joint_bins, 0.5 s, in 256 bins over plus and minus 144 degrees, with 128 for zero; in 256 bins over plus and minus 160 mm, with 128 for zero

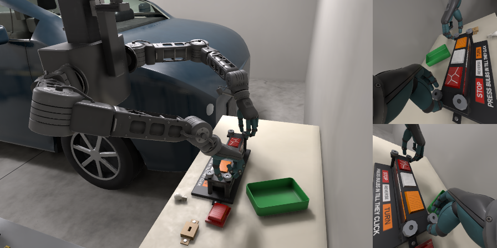R joints 105 46 -122 97 92 -31 8, 600 -170 964, 2 -1 -100, 74 67 1, 34, tips 15 22 124, 24 71 125, 7 71 125, -10 40 66. L joints 87 45 -97 94 85 -44 4, 600 131 965, 0 0 -100, -69 72 0, 34, tips 15 -22 124, 24 -71 125, 6 -71 125, -10 -40 66. Torso joints 365. Base. Camera 770 -866 1517, -36 82 -45, 93 37 -6

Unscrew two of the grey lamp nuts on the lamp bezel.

125 126 132 134 99 109 181 91 128 128 128 128 128 128 128 128 128 128 128 128 123 121 137 112 151 111 78 91 128 128 128 128 128 128 128 128 128 128 128 128 129 128 128 128
